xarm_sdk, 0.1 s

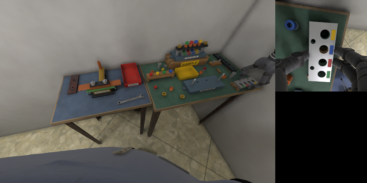R 776 -569 33, 1 -1 -100, -85 -53 0, 52, tips 0 -38 176, 15 37 178, -15 37 178. Base. Camera 127 12 555, 57 16 -80, 27 -96 -1
arm.set_servo_cartesian([776.1, -569.4, 32.6, 179.9, -0.6, -57.7])
arm.set_gripper_position(290)
arm.move_thumb(0.0, -37.8, 176.3)
arm.move_index(15.2, 36.8, 178.0)
arm.move_middle(-15.2, 36.6, 178.1)
base.move(0.0, 0.0, 0.0)

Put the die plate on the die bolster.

arm.set_servo_cartesian([775.8, -564.6, 55.0, 180.0, -0.7, -57.7])
arm.set_gripper_position(206)
arm.move_thumb(0.0, -14.2, 169.9)
arm.move_index(15.2, 18.2, 173.7)
arm.move_middle(-15.2, 17.9, 173.9)
